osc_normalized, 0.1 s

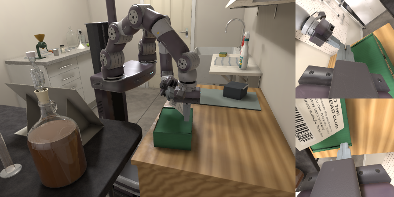R 513 -322 138, 1 0 -100, 97 25 1, 0. L 416 -249 177, 46 -88 -15, -52 -13 -84, 4. Base. Camera 720 -980 519, -46 79 -40, 88 48 -5

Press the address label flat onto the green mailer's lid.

[0.000, 0.000, 0.000, 0.000, 0.000, 0.000, 1.00, 0.000, 0.000, 0.000, 0.000, 0.000, 0.000, 1.00, 0.000, 0.000, 0.000]
